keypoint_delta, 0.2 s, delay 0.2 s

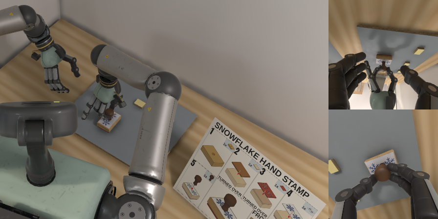R -40 1520 1188, 0 100 0, -75 0 -66, 20, tips 0 -20 143, 23 16 145, 0 18 146, -23 83 143. L -179 1459 1255, 49 82 -28, 49 -1 87, 68, tips 0 44 145, 23 -42 147, 0 -42 146, -23 -42 147. Base. Camera 1603, 8 78 62, 99 -10 0

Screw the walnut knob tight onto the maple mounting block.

R504503500494499470505499529t500511496i500493498m500492498r500497501 L500500500498499496502499503t500500500i500500500m500500500r500500500 B500500500
